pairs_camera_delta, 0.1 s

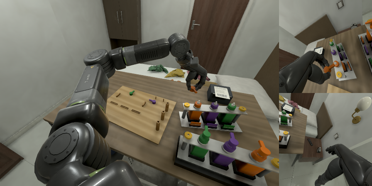R 489 243 2, 3 78 62, 81 -38 45, 96, tips 15 -12 123, 21 106 124, 4 106 125, -13 107 122, -28 104 102. L 252 -26 548, 3 78 62, -99 11 -9, 15, tips 15 -31 124, 24 -61 125, 6 -62 125, -10 -43 56, -22 -42 51. Base. Head 54 37. Camera 1398, -3 -78 -62

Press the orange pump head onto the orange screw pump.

R: position x=+1 y=+1 z=+0 thumb thumb_x=+0 thumb_y=+0 thumb_z=+0 | L: position x=+35 y=+16 z=-2 rotation rx=+0.3 ry=+7.8 rz=+6.2 grip=-15 thumb thumb_x=+2 thumb_y=-27 thumb_z=-11 index index_x=-3 index_y=+13 index_z=-5 middle middle_x=+0 middle_y=+13 middle_z=-6 ring ring_x=+0 ring_y=+0 ring_z=+0 little little_x=+0 little_y=+0 little_z=+0 | base forward=+0 left=+0 turn_left=+0.0
